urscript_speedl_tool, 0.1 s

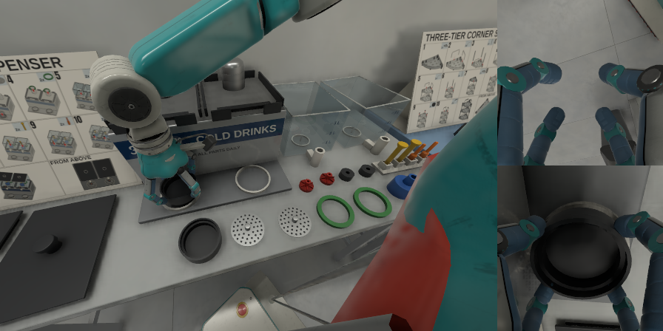R -159 304 224, -2 100 6, -49 5 -87, 74, tips 0 -44 123, 44 0 123, 0 43 123, -43 0 123. L -455 151 -202, -1 100 1, 77 0 64, 45, tips 0 30 123, 29 0 123, 0 -29 123, -29 0 123. Base. Head -40 47. Camera 1094, 0 73 68, 100 0 0

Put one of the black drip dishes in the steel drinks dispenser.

speedl(in_tool([-0.008, 0.009, 0.014, 0.00, 0.00, 0.00]), a=5) # right
rq_move(136) # right
set_thumb([0.000, 0.000, 0.000]) # right
set_index([0.000, 0.000, 0.000]) # right
set_middle([0.000, 0.000, 0.000]) # right
set_ring([0.000, 0.000, 0.000]) # right
speedl(in_tool([0.000, 0.000, 0.000, 0.00, 0.00, 0.00]), a=5) # left
rq_move(162) # left
set_thumb([0.000, 0.000, 0.000]) # left
set_index([0.000, 0.000, 0.000]) # left
set_middle([0.000, 0.000, 0.000]) # left
set_ring([0.000, 0.000, 0.000]) # left
set_base([0.000, 0.000, 0.00])
set_head([0.00, 0.00])
